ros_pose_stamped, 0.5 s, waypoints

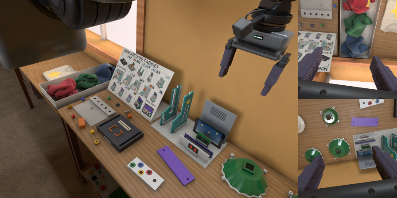R 321 -427 509, 0 0 -100, 0 100 0, 94. L 354 482 486, 5 -3 -100, 13 99 -3, 94. Base. Camera -122 -534 728, 58 55 -60, 71 -70 6
right_pose: {position: {x: 0.3211, y: -0.4270, z: 0.5086}, orientation: {x: 0.000, y: 1.000, z: 0.001, w: 0.000}}
right_gripper: {position: 0.0940}
left_pose: {position: {x: 0.3541, y: 0.4820, z: 0.4861}, orientation: {x: 0.065, y: 0.997, z: -0.016, w: 0.024}}
left_gripper: {position: 0.0940}
base: {forward: 0.0000, left: 0.0000, turn_left: 0.000}

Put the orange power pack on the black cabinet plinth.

right_pose: {position: {x: 0.3210, y: -0.4271, z: 0.5086}, orientation: {x: 0.000, y: 1.000, z: 0.001, w: 0.000}}
left_pose: {position: {x: 0.3176, y: 0.4482, z: 0.3862}, orientation: {x: 0.232, y: 0.971, z: -0.057, w: 0.016}}
